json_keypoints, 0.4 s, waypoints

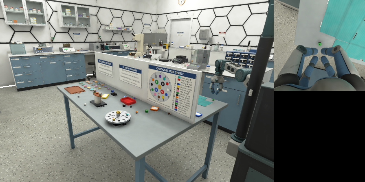R 452 565 932, 0 0 -100, 42 91 0, 20, tips 0 -20 157, 20 0 157, 0 20 157, -20 0 157. Base. Camera -965 -59 1407, 59 74 -33, 78 -62 2
{"arm": {"points": [451.5, 565.0, 1052.4, 442.9, 546.6, 932.4, 460.1, 583.2, 932.4], "thumb": [0.0, -19.8, 156.9], "index": [19.8, 0.0, 157.3], "middle": [0.0, 19.6, 157.2], "ring": [-19.5, 0.0, 157.2]}, "base": [0.0, 0.0, 0.000]}

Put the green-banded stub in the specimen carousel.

{"arm": {"points": [444.6, 563.0, 1045.3, 436.0, 544.5, 925.3, 453.2, 581.2, 925.3], "index": [19.9, 0.0, 157.3], "middle": [0.0, 19.1, 157.2], "ring": [-19.3, 0.0, 157.1]}}
